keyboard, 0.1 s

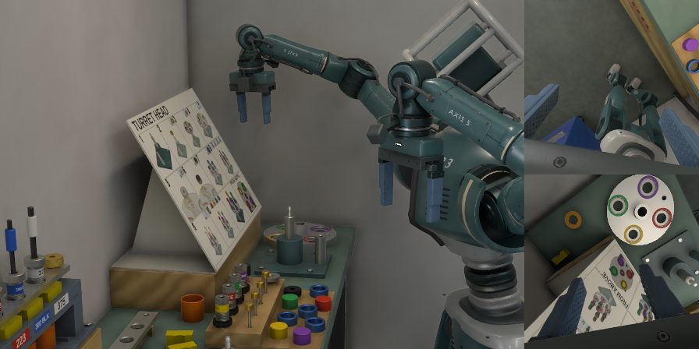R -22 362 2155, 6 100 6, 86 -2 -52, 59. L 238 377 1356, 1 100 0, -49 0 87, 110. Base. Camera 1670, 0 23 97, 100 1 0

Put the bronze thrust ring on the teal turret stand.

R> a7 f10 w17 e3
